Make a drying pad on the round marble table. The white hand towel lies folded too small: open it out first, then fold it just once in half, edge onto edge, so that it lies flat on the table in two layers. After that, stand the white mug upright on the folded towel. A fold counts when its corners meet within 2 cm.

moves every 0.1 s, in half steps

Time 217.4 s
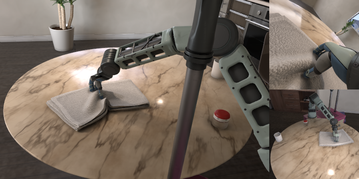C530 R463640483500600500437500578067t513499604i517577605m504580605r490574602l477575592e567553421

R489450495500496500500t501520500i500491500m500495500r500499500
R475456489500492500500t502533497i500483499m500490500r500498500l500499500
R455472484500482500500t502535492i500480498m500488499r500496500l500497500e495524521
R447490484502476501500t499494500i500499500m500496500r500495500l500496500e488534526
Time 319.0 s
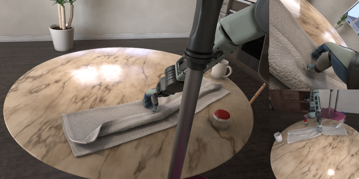C530 R525644459499600501443499582032t513518605i518562605m503562605r490562602l477564592e585522382

R529500454t500498500
R530498455
R530496455t500497500e501488451
R529492457e509488457
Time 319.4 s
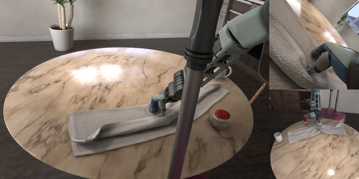C530 R531643449499600501443499582033t513517604i518562605m503562605r490562602l477564592e583519370

R520488470e525488476
R509480484e539490494
R506478492t500498500
R504476491
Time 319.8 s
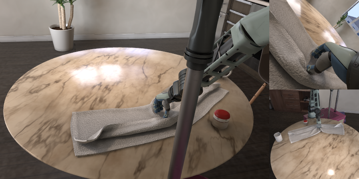C530 R533640446500600501443499582034t513516604i518562605m503562605r490562602l477564592e590517367

R503474492t499500500e555492510
R504472495t500501500e553494509
R504470495e544494500
R502480494t500501500e524496495
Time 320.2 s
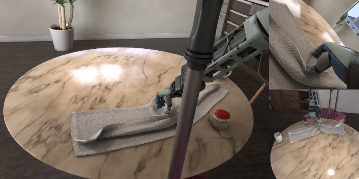C530 R534634445500600501443499582034t513516604i518562605m503562605r490562602l477564592e600515368

Re506500499
hold
hold
hold
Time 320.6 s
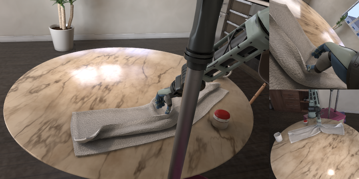C530 R534634445500600501443499582034t513516604i518562605m503562605r490562602l477564592e601515368

hold
hold
R503494520500498500500t500495500i500505500m500505500r500505500l500505500
R506490542
R511488555500496500500
